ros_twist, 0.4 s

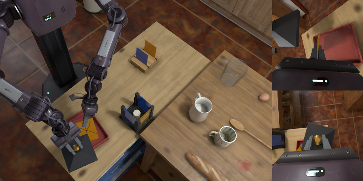R 718 -298 250, 48 3 -87, 7 -100 0, 29. L 606 -195 147, 32 -59 -74, -78 27 -56, 4. Base. Camera 1083 -335 1353, -33 34 -88, 65 76 5

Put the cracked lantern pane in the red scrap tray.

right_twist: {linear: {x: 0.000, y: 0.000, z: 0.000}, angular: {x: 0.00, y: 0.00, z: 0.00}}
right_gripper: {position: 0.000}
left_twist: {linear: {x: -0.002, y: -0.003, z: -0.062}, angular: {x: 0.00, y: 0.00, z: 0.00}}
left_gripper: {position: 0.000}
cmd_vel: {linear: {x: 0.000, y: 0.000}, angular: {z: 0.000}}
